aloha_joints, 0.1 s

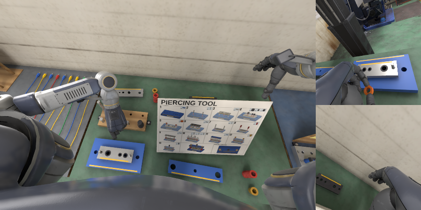R joints 70 64 -54 120 59 -101 27, 432 -300 326, 0 0 -100, 100 0 0, 96, tips 15 -12 123, 21 106 124, 4 106 125, -13 107 122, -28 104 102. L joints 64 65 -110 102 94 -98 -101, 253 233 98, -10 18 -98, 87 50 0, 8, tips 18 -29 106, 18 -60 109, 6 -45 66, -10 -42 59, -22 -41 53. Torso joints 712. Base. Head 8 62. Camera 97 9 694, 46 7 -88, 14 -99 0
[1.115, 1.133, -1.913, 1.787, 1.636, -1.707, -1.771, 0.09, 0.018, -0.029, 0.106, 0.018, -0.060, 0.109, 0.006, -0.045, 0.066, -0.010, -0.042, 0.059, -0.022, -0.041, 0.053, 1.223, 1.109, -0.942, 2.094, 1.022, -1.763, 0.471, 1.00, 0.015, -0.012, 0.123, 0.021, 0.106, 0.124, 0.004, 0.106, 0.125, -0.013, 0.107, 0.122, -0.028, 0.104, 0.102, 0.712, 0.000, 0.000, 0.000, 0.139, 1.081]

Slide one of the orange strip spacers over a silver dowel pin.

[1.333, 1.167, -2.047, 1.934, 1.581, -1.681, -1.812, 0.00, 0.018, -0.032, 0.105, 0.019, -0.054, 0.106, 0.006, -0.045, 0.064, -0.011, -0.042, 0.057, -0.022, -0.041, 0.051, 1.222, 1.110, -0.941, 2.092, 1.022, -1.763, 0.471, 1.00, 0.015, -0.012, 0.123, 0.021, 0.106, 0.124, 0.004, 0.106, 0.125, -0.013, 0.107, 0.122, -0.028, 0.104, 0.102, 0.711, 0.000, 0.000, 0.000, 0.139, 1.080]
